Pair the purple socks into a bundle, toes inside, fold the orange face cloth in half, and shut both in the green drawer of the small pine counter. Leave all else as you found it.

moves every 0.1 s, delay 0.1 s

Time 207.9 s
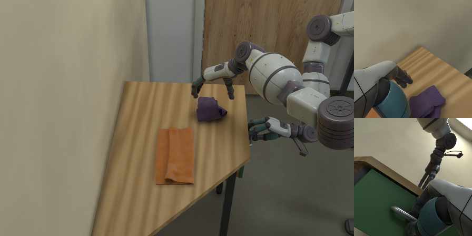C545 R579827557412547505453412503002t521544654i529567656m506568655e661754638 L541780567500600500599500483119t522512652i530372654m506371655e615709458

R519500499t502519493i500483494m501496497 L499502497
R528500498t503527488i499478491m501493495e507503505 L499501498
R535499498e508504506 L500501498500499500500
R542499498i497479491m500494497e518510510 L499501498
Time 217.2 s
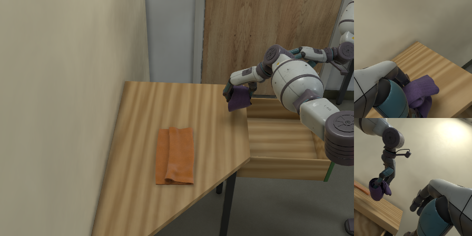C545 R620782609424564493436423495050t521523653i530594655m506593654e734706693 L569781561500600500599500484026t521465653i530419655m506418655e618711444

L556503491499501495500e504503487
L556502492498502495500e504503489
L556503491498502495500e504505491
L556506492499501495500e503507493
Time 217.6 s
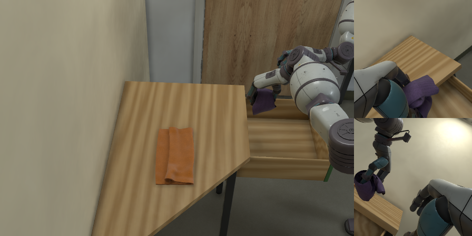C545 R620782609424564493436423495050t521523653i530594655m506593654e733706693 L589782558506600500598494483026t521465653i530419655m506418655e619712438

L554511492499501494500e503510495
L548520493498501494500e504516498
L541529495498500494500e505520501
L532539497499499495500e506525503
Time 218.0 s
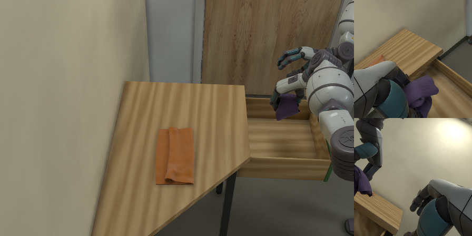C545 R620782609424564493436423495050t521523653i530594655m506593654e733706693 L614787554513599498597487481026t521465653i530419655m506418655e621716436

L523544498499499495500e507527503
L519546499499499495500e508527503
L516546500499499495500e509526504
L516548499499499495500e510527504
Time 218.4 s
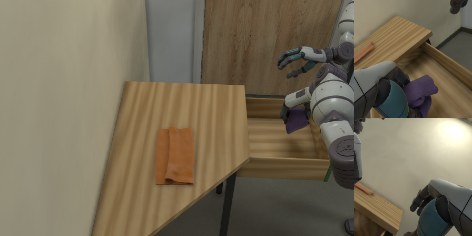C545 R620782609424564493436423495050t521523653i530594655m506593654e733706693 L625804553520598496596480482026t521465653i530419655m506418655e624727437

L514546499500499496500e510526504
L511538499500499498500e508521503
L507529500e507516503
L504525500500500500500e506513502
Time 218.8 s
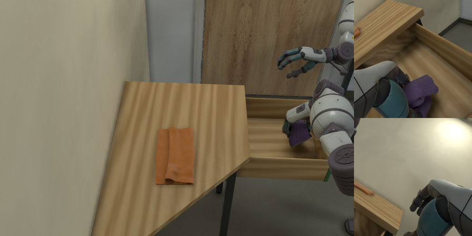C545 R620783609424564493436423495050t521523653i530594655m506593654e733706693 L631822553526597495595474484026t521465653i530419655m506418655e628737439

L502524500e506512502
L501523500e505512502
L500522500e505511501
L500514500e503507501
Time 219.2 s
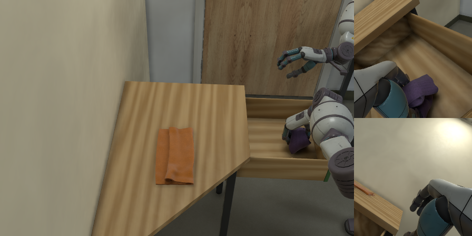C545 R620782609424564493436423495050t521523653i530594655m506593654e733706693 L632833553526597495595474484026t521465653i530419655m506418655e630742440

L500505500
hold
hold
hold
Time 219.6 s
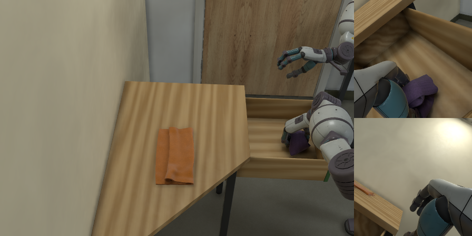C545 R620782609424564493436423495050t521523653i530594655m506593654e733706693 L633836553525597495595474484025t521465653i530420654m506418655e631744440

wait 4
Lt500502500i500498500m500499500
L500500500t500513501i500487501m500488501
Lt500526501i500473501m500474501
Lt500530500i500470501m500470500
Li500471499m500475499
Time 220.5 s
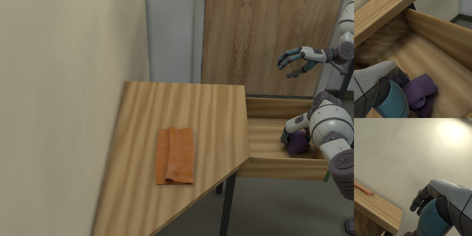C545 R620782609424564493436423495050t521523653i530594655m506593654e733706693 L633836553525597495595474484038t521472654i530415655m506412655e631744440

Li500475497m500480498
Li501480497m501486499
Lt501506499i501484497m501489499
hold
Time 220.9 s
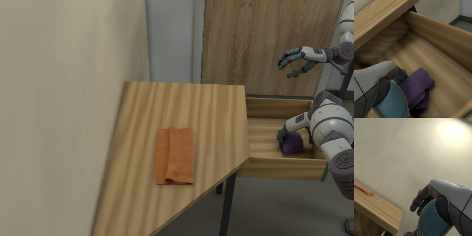C545 R620782609424564493436423495050t521523653i530594655m506593654e733706693 L632835553524597496596476484091t521495654i529384654m506383653e631744440

Lt501507499i501493499m500496500
Li500497500m500498501
Lt501508500i500499501m500499502
L501506499i500500501m499500502
L501506499t501508500i500500501m499501502
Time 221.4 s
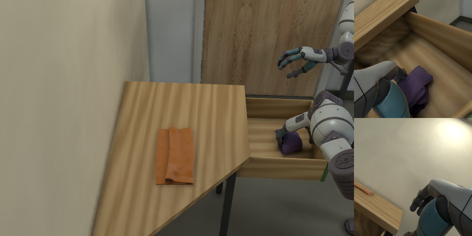C545 R620782609424564493436423495050t521523653i530594655m506593654e733706693 L632835553523597496596477484096t521496653i530379654m506380653e630744440

Lt501508499i500501500m499501501
hold
L502505499i501501500m500500501
L501505499t501506499
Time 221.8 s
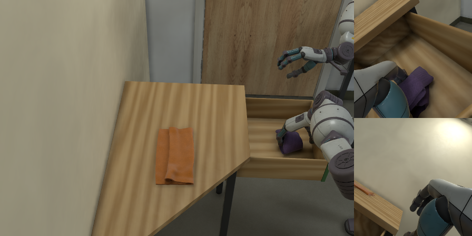C545 R620782609424564493436423495050t521523653i530594655m506593654e733706693 L632835553523597496596477484096t521499654i530382654m506384654e630744440

Lt501505499i501501500m499500501
L501505499
Lt500503499
L501504499t500502499
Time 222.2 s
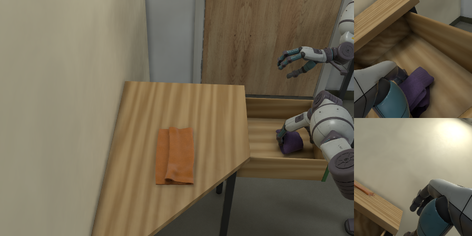C545 R620782609424564493436423495050t521523653i530594655m506593654e733706693 L632834553523597496596476484097t522502653i530384654m506386655e630744440

Lt500501499i500501500
L501503499t500501500m499498500
Lt500500501
L500502499
Lt500499500
L500501499t500498500i500501500
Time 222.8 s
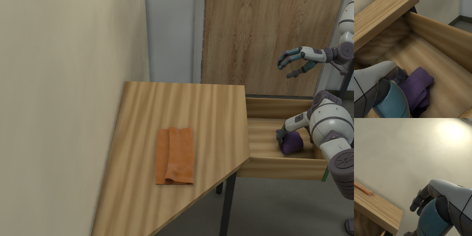C545 R620782609424564493436423495050t521523653i530594655m506593654e733706693 L632834553524597496596476484096t522502653i530384654m506385655e630744440

L500500499
L500499499t500498500i500501500
L500498500m500499500
L500497500
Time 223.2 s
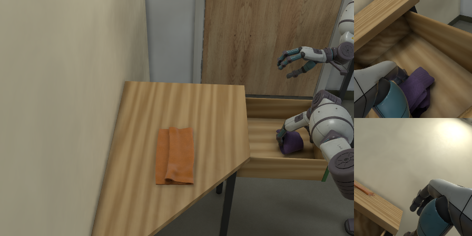C545 R620782609424564493436423495050t521523653i530594655m506593654e733706693 L632834553525597496595475484095t522500653i530385654m505384655e630743440

R493499498501500497500 L499491500
R476497492502499490500 L498479500m500501500e494488498
R462493486502498485500e481503498 L497469500e492482497
R457491484502498483500 L495466499e492481496
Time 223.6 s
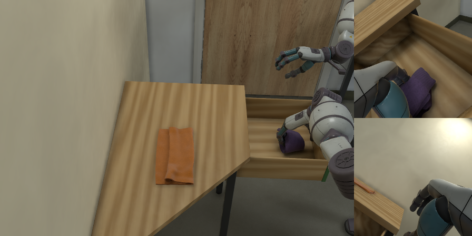C545 R616782608428569494432427493050t521523653i530594655m506593654e732706693 L631829553525597496595474484094t522499653i530385654m505384655e629741439

R457491484502498482500 L493466498500500500500e493481495
R458493484502497482500 L490465495500501501500e493479492
R458491485502497483500 L485462492501501503500e494476488
R459492485502498483500 L478461487501502505500e496473482
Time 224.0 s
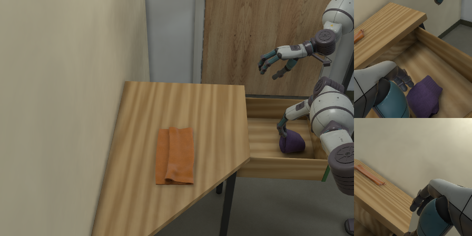C545 R599780601447584494416447489050t521523653i530594655m506593654e720710691 L628815552524597496596475484093t522499653i530385654m505385655e626733437

R460492484502498484500 L472460483501502507500e498471477
R473495488501498489500 L468460481501503507500e499470474
L467461480501503507500e501471473
L468459480501503508500e503471472
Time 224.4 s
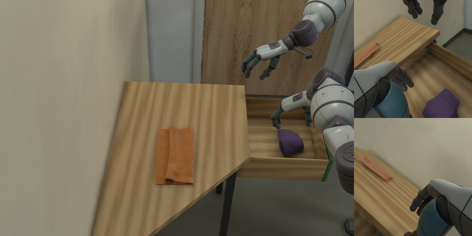C545 R584777596466594495407465485050t521523653i530594655m506593654e703711687 L617798546515599497597484480093t522499653i530385654m505385655e625721428

L470459481502502508500e505472474
L480474487501501505500
L491490494
R499501500
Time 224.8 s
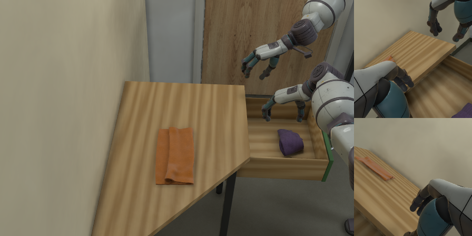C545 R584777596466594495407466486050t521523653i530594655m506593654e703711687 L605783538505600499597495477093t522499653i530385654m505385655e626710418

hold
hold
hold
hold
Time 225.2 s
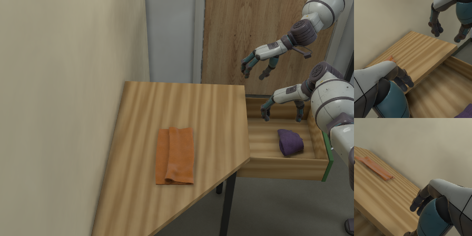C545 R584777596466594495407466486050t521523653i530594655m506593654e703711687 L604783538505600498597494477093t522499653i530385654m505385655e626710418

R500499500
hold
hold
hold
